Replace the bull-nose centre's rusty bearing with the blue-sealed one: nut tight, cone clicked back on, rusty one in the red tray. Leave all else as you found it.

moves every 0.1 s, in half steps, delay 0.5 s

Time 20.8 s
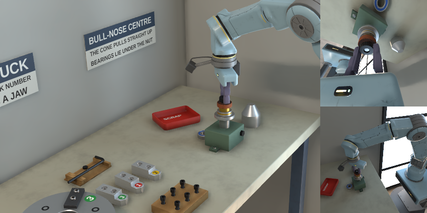C523 R538637581500600500470500595028e580562515

R500500481498386499500
R504500482498386499500
R506500483498390499500
R510500485498392499500
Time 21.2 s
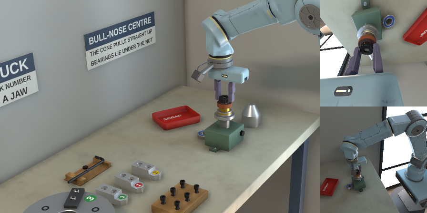C523 R535637579500600501407500537028e585560519

R513500487498390499500
R514500490498392499500
R515500491498394499500
R517500496499394497500
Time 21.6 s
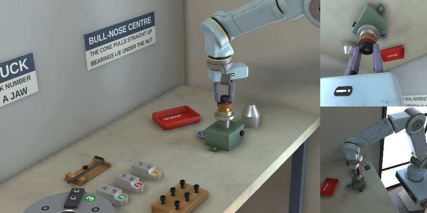C523 R535637576500600501407500463028e589559521

R515500498499396497500
R516500501500396500500
R514500504500398500500
R513500506498398499500
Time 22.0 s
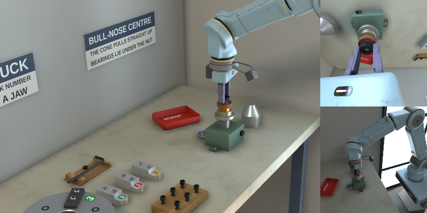C523 R537637574499600500463500407028e595557524

R511500509500398500500
R508500510500396500500
R505500510500398500500e506504513
R504500512500398500500
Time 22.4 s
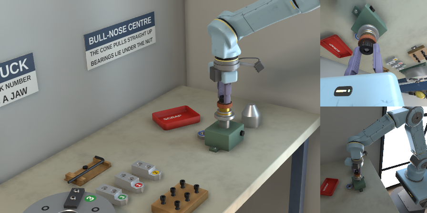C523 R539637574500600500541500409028e599556526

R501500510501412498500
R499500509500432500500
R500500504500458500500
R499500502500482500500
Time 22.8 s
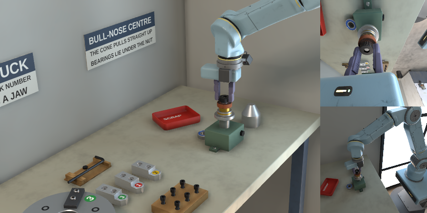C523 R542637576500600500596500471028e603556531

hold
hold
R502502501500500500513
R504502500500502500500
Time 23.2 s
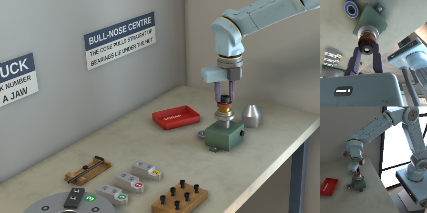C523 R542637578500600500597500526028e604557533

R508502498500522500500
R509500494500546500500
R505500489500572500500
R501500487500592500500
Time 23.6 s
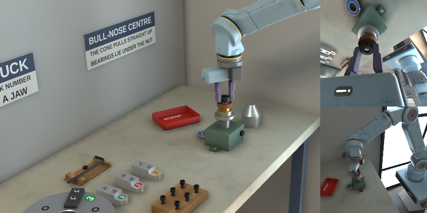C523 R542637578499600500594500534028e604557533

R496500483500602500500
R494498482500602500500
R491500485500604500500
R487500487500604500500
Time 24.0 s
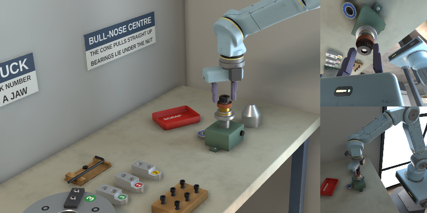C523 R543638577500600500600500502041e604556531

R485500490500602500500
R484500492500602500500
R483500497500604500500
R481500500498606499500
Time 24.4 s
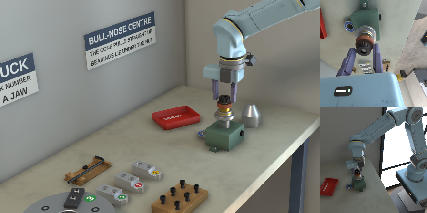C523 R542637574500600500580500440041e603555528

R482500503500608500500
R481500507501608498500
R485500509500608500500
R486500515500610500500
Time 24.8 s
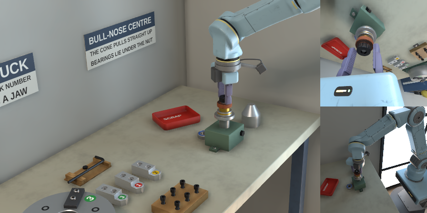C523 R539637572500600500515500401041e599555525

R491500518500612500500
R493502519500614500500
R497500520500614500500
R503498518500612500500
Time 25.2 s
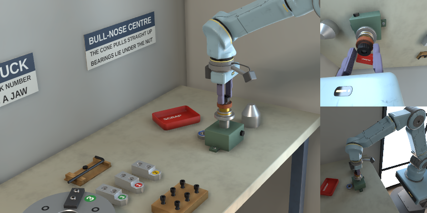C523 R535637573500600500439500421041e594557523

R504500519500612500500
R508500517500614500500
R512502515500612500500
R516500512500612500500
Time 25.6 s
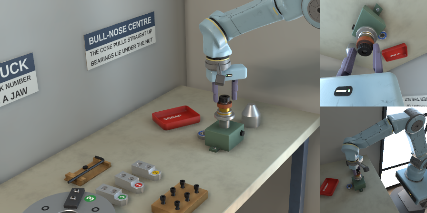C523 R533637577500600500400500504041e587560521

R518500509500614500500
R520500503500614500500
R520500498500612500500
R519500496500614500500
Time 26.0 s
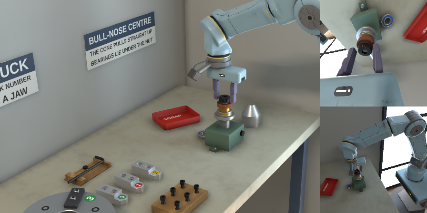C523 R535637581500600500436500577041e582562518

R517502492500612500500e470514465
R512500489500610500500
R508500486500602500500
R505500489500580500500
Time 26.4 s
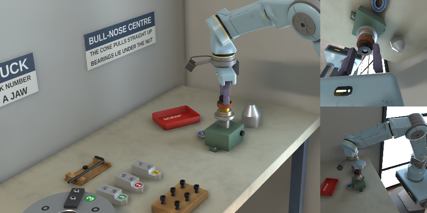C523 R539637582500600500516500599041e579563513

R501500491500554500500
R500500496500526500500
R499500497501508498460
R498500499500500500460
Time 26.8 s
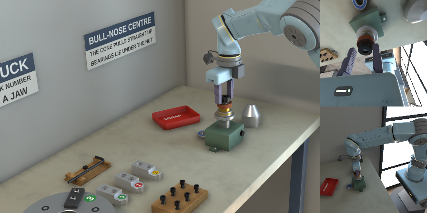C523 R542637579500600500583500556041e572567506

R496500500500494500460
R496500502500474500500
R495500504500450500500
R493500507500422500500
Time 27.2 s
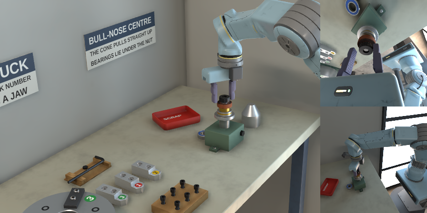C523 R542637578500600500594500533041e570569503

R490500508500400500500
R489500507500390500500
R485500505500386500500
R485500502500384500500
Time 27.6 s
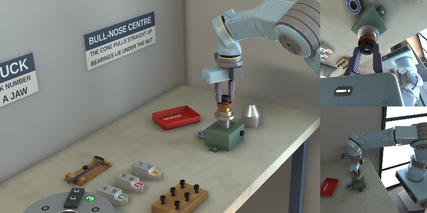C523 R542637579500600500587500550028e571567504

R485500498500386500500
R484500495500386500500
R485500490498384499500
R487500487498384499500
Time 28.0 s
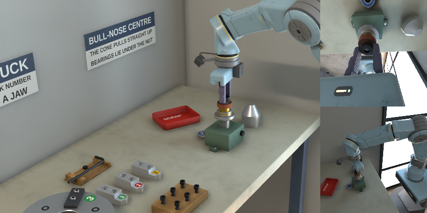C523 R540637580500600500526500597028e578564511

R489500484497386501500
R492500483497388501500
R496500481498386499500
R498500480498386499500
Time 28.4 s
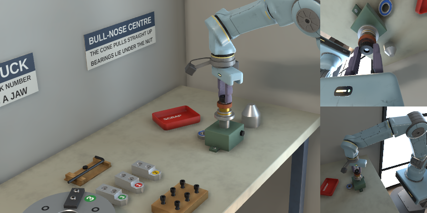C523 R537637580500600501444500583028e583561517

R503500480498386499500
R507500481498386499500
R509500482498388499500
R512500484498390499500
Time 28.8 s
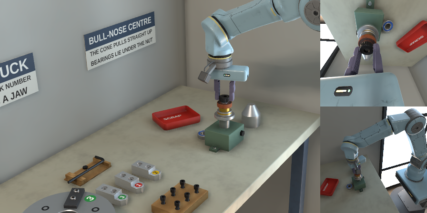C523 R535637578500600501403500524028e586560520

R515500488499392497500
R515500491499392497500
R516500493499394497500
R517500496498394499500
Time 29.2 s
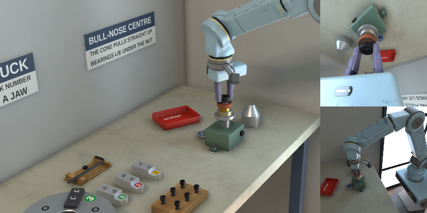C523 R535637575499600500425500434028e593558523

R517500499500394500500
R515500502500396500500
R514500504498398499500
R512500507501396498500
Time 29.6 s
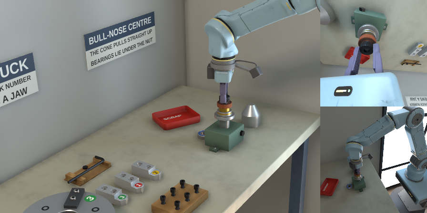C523 R538637573500600500496500400028e597556526

R511500509500396500500
R507498511498398499500
R504494512500398500500
R503492511500404500500
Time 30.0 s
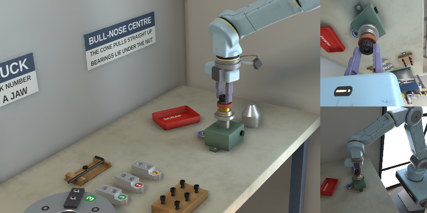C523 R540637574500600500567500426028e601556528

R499492509500426500500
R499496506498450499500
R501498503500476500500
hold
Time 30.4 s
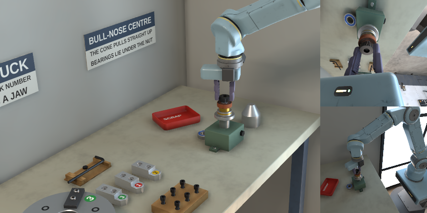C523 R542636576500600500600500494028e604556532

R500498500500500500500
hold
hold
R496480500500502500500
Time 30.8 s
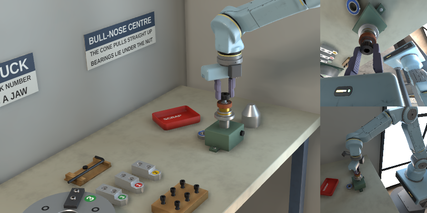C523 R542635578500600500594500533028e605557534

R484464499500504500500
R454480502500510500500
R424512504500514500500
R400542506500516500500e418548529
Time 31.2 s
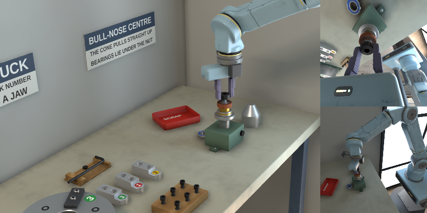C523 R542635578500600500594500534028e605557535

R395560503500518500500
R397582502500520500500
R414594503502520501500
R438602501502518501500
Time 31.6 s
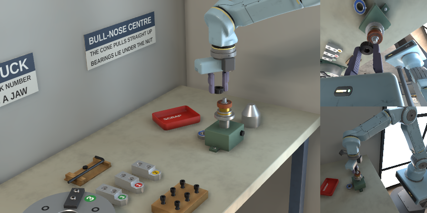C523 R532632578500600500596500527028e600560537

R457608501502516501500
R480590502502514501500
R493566500499510502500
R499540502
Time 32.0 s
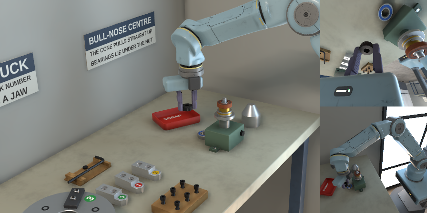C523 R511648579501600500599500513028e581574543

R500526500500500500511
R501512498
hold
hold
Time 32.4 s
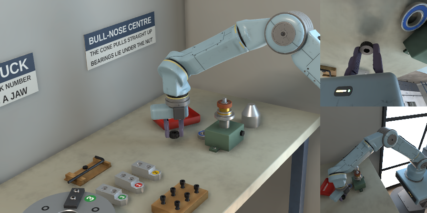C523 R505667579500600500600500503028e572583546

hold
hold
R504482500500500500516
R509458501500502500500
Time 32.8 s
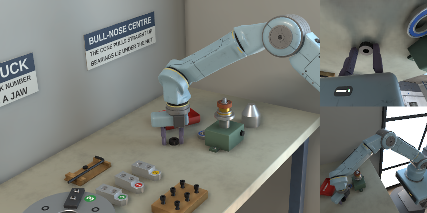C523 R505671579500600500600500503039e572584547

R517428499
R525410497500504500500
R543400496500506500500
R560402495501506498500
R576410496501506498500
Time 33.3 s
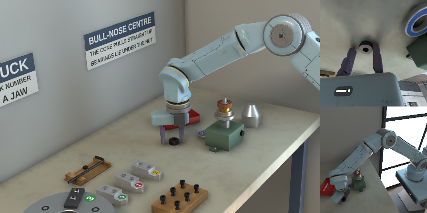C523 R506666579500600500600500503053e573582546

R586420495500506500500
R591428493498506499500
R591436493498504499500
R581458494498504499500
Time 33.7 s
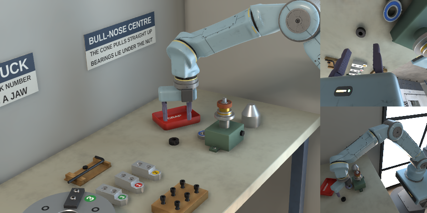C523 R515646578500600500600500499055e584570541

R571484495500504500500
R544512497500504500500
R520528498
R506522499
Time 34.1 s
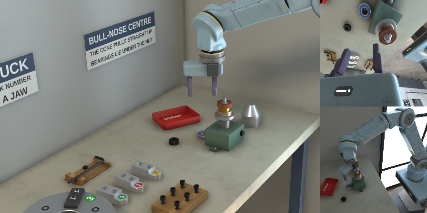C523 R534630577500600500600500495055e600558533

R503508499
hold
hold
R499516502
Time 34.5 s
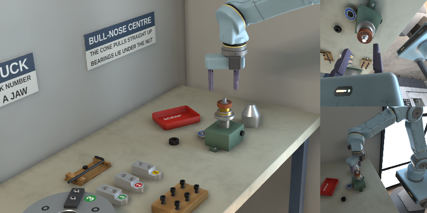C523 R545631576499600500600501493055e607554529

R497532501
R494538501
R494534501
R493526500
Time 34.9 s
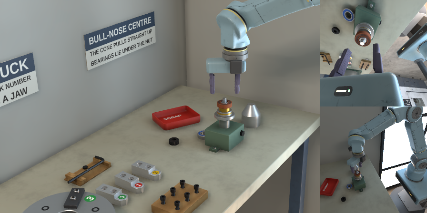C523 R545632576500600500600500493055e607554529

R493516500
R496506500
hold
R498502499500500500460
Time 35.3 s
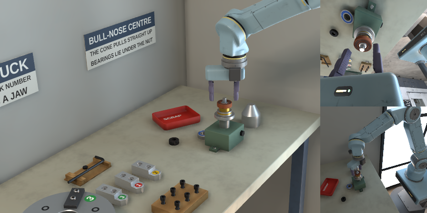C523 R544638576500600500600500493055e605555531

R498502499500500500460
R500502500500500500460
R500500500500500500460
R500500500500500500490
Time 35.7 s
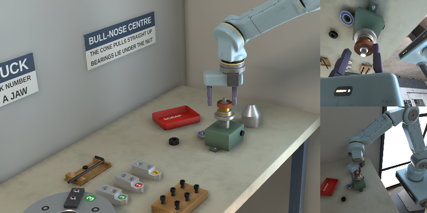C523 R543641576500600500600500493055e604556533

R500500500500500500490
R500500500500500500490
hold
hold
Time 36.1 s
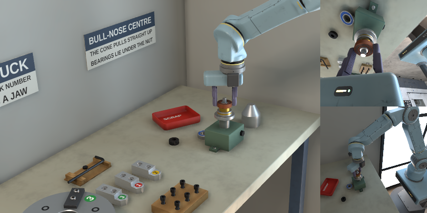C523 R543641576500600500600500492041e604556533

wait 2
R500490500
R500482500
R500472500500500500500
R499462502
R499452502
R495454504
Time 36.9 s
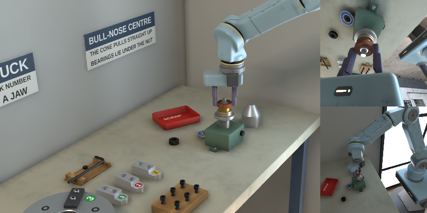C523 R543641576500600500600500492040e604556532

R482470522
R462484545
R443508568
R431532584
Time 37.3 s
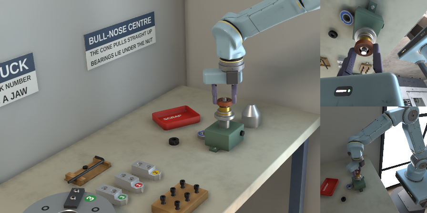C523 R543636577501600500600499493040e605555531

R427548591
R427552591
R432552582
R436554576
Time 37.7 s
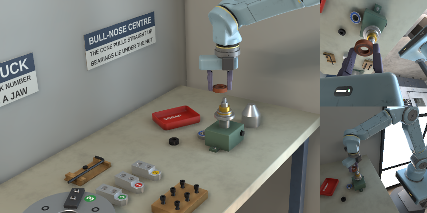C523 R538630583500600500600500493040e599560538

R444560567
R451572559
R467570541
R482558522
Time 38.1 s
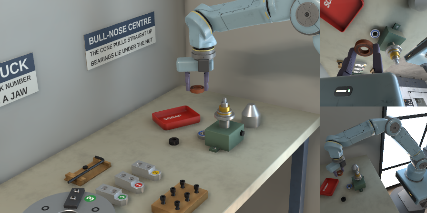C523 R522640602500600500600500492040e583580554

R493534507
R499514502
hold
hold
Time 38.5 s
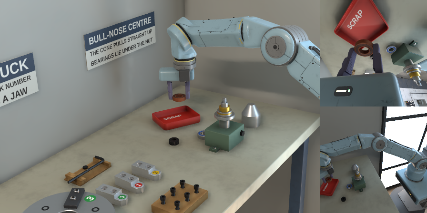C523 R511654616500600500600500493040e571602563

R500500500
R500506500
R500514500
R500532500
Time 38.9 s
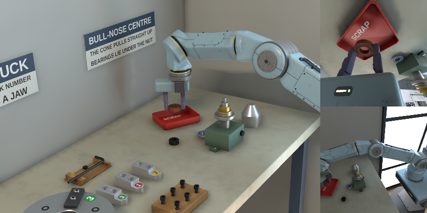C523 R509660618500600500600500493040e570604564

R500544500
R500540500
R498522499500500500511
R500508500
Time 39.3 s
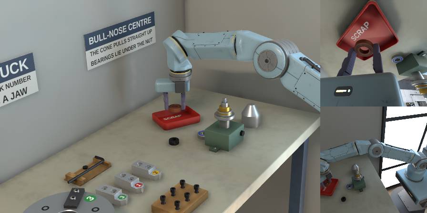C523 R509660618500600500600500493040e570604564

hold
hold
hold
hold
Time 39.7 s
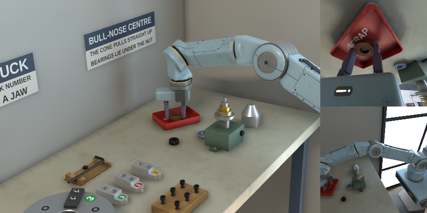C523 R509668618500600500600500493040e570606565

R503478499
R507456497500508500504
R504442490502540501500
R499446483500576500500
R493442477500598500500
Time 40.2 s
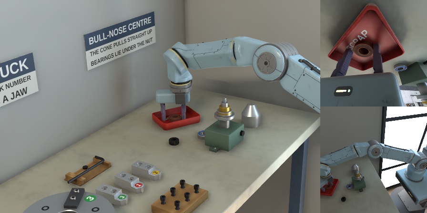C523 R509669618500600500600500493051e570606565

R492440476500606500500
R493448470500604500500
R498456466500602500500
R503468462500596500500
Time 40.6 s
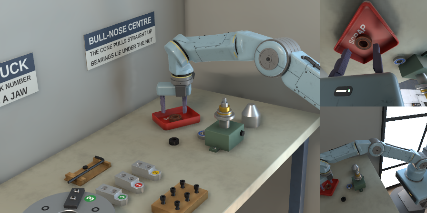C523 R510662617500600500598500480055e571602563

R505486458500592500500
R507500459500590500500
R507510462500592500500
R508518465498596499500e490476456
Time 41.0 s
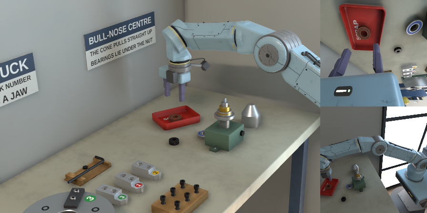C523 R509650611500600500557500418055e570596557

R510524466498598499500
R510528469501600498500
R522536462501578498500
R532548445500538500500
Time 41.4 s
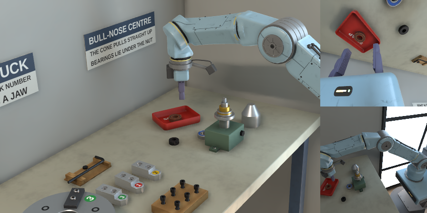C523 R510646603500600500491500400055e570587549

R538548443
R527542460
R514530478
R504514490
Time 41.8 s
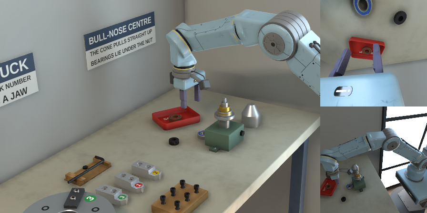C523 R512652595500600500422500438055e568580537

hold
hold
hold
R501522503
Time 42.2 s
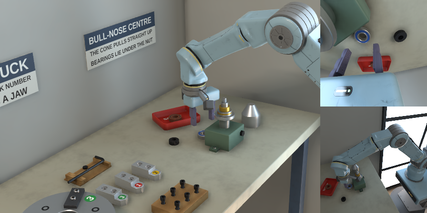C523 R518660585500600500416500445055e571576532

R501542506
R506542506
R508526505
R505514503
